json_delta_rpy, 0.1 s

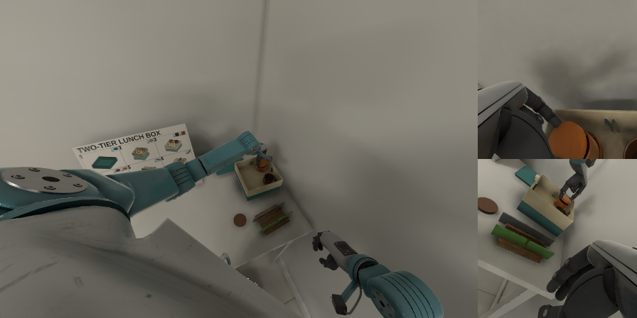R 330 -109 895, 0 0 -100, 79 61 0, 18, tips 15 30 124, 21 63 125, 4 63 125. L 602 223 856, 2 -10 -99, -99 -12 -1, 32, tips 15 -14 124, 15 -78 126, 6 -45 63. Base. Head 32 48. Camera 109 42 1443, 56 36 -75, 53 -85 0

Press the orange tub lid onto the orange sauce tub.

{"left": {"position": {"x": -0.4, "y": 0.0, "z": -1.4}, "grip": 0.18}}
